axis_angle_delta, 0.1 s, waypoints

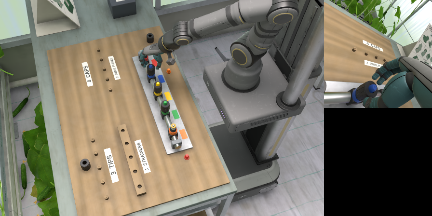R 392 -99 113, 2 0 -100, 78 -63 2, 34, tips 12 15 104, 21 62 105, 6 62 105. Base. Camera 626 767 1135, -17 -54 -82, -95 30 0

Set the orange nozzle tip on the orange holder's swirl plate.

position: 0.0 0.0 1.3; rotation: -0.02 0.01 1.00 22.5; gripper: 3.5; thumb: 0.0 0.0 0.0; index: 0.0 0.0 0.0; middle: 0.0 0.1 0.0
base: 0.0 0.0 0.0
